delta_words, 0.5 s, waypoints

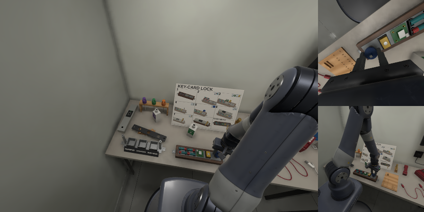R 342 697 269, 0 100 0, -92 0 40, 35. Base. Camera 768, 0 73 68, 100 0 0

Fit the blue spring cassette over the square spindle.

R down 16 tipaway 0 close 35 B500500500
